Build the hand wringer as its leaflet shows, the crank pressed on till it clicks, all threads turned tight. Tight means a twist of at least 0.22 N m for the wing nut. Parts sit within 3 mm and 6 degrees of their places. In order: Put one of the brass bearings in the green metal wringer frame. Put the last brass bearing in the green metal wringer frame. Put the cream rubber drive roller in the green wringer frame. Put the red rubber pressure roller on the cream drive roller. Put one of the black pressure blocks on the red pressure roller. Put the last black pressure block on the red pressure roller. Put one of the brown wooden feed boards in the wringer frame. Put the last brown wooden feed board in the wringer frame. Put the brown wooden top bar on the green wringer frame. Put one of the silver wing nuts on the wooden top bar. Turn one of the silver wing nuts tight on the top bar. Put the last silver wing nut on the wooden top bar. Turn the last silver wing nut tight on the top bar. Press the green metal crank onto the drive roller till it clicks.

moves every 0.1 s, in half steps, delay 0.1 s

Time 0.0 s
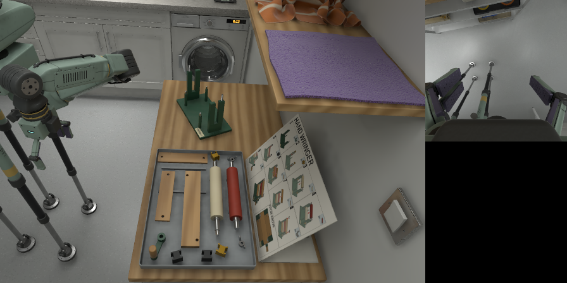C545 R395664392500600500486500401120e433634467

hold
B501498502
B504494507
B508488514
B513482521
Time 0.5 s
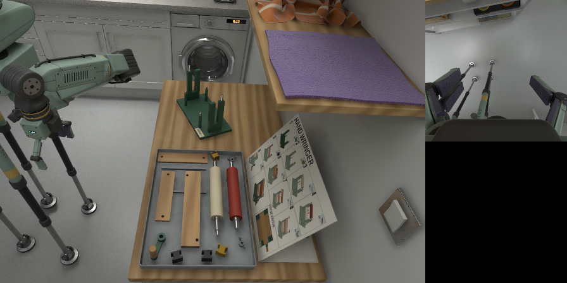C545 R398664391500600500488500401120e434634468

B517477528
B520472534
B523468538
B526465542
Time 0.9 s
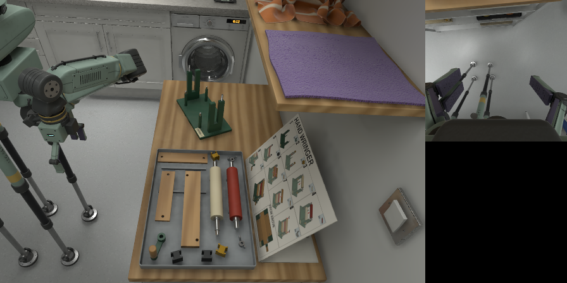C545 R410664389500600500497500400120e438634468

B528463545
B529461548
B529461548
B530461548
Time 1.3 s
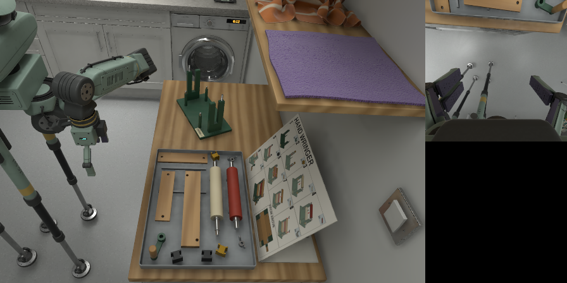C545 R432664388500600500513500401120e449634471

B529462547
B527463545
B525465543
B523469538
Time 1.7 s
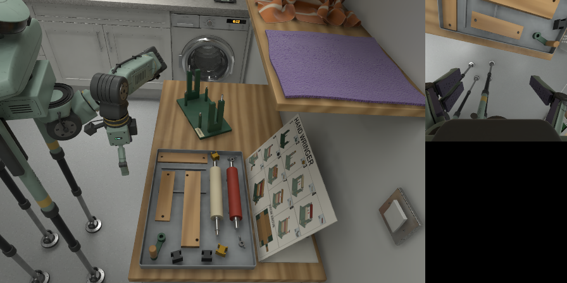C545 R450664390500600500525500403120e455634474

B521473533
B517477528
B512483521
B508488514
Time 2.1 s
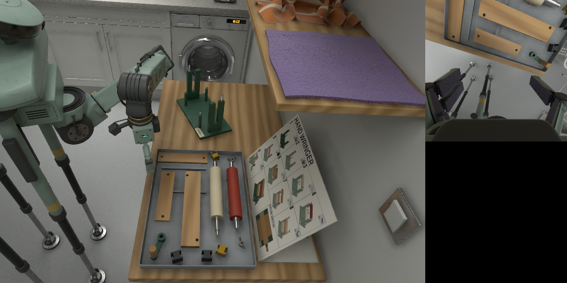C545 R463664393500600500534500406120e460634477

B504494507
hold
hold
hold
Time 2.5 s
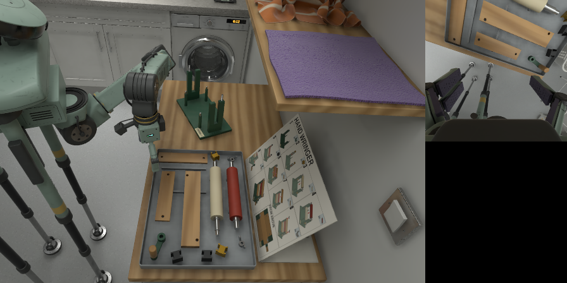C545 R465664394500600500536500407120e462634478

hold
hold
hold
R504496496500502500500
R512496489500504500460
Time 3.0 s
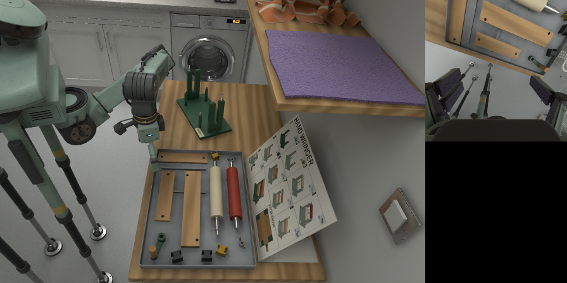C545 R465664394500600500535500406120e462634478

R528504478500510500460
R546514464499516501460
R565532447500522503460
R576548438500526503460
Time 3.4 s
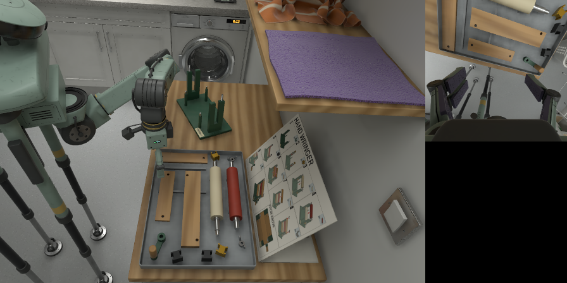C545 R473666387499600500526500404102e466636473

R582556432499528501460e539524441
R582556432499528501460e527506441
R586558431497528500460e529512434
R586558431497528500465e532528431
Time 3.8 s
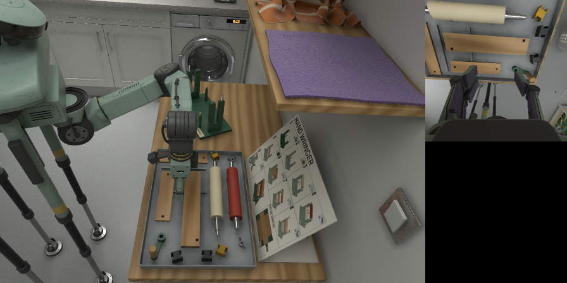C545 R494679371496600501503501400061e476641456

R585558433499528501500e531536424
R582556432500528500500e526536421
R583558431499528499500e522536413
R582558432497528500500e516534413
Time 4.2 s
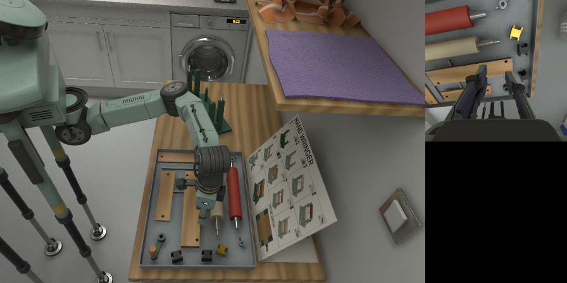C545 R510690358494600502484501401036e481647442

R574554442497526500500
R561550451499520499500
R539540468500514497500
R522526483500508497500
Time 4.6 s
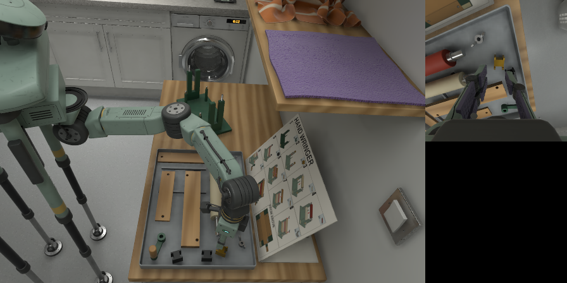C545 R524702346493600502467500405036e484654423

R510512493
hold
hold
hold
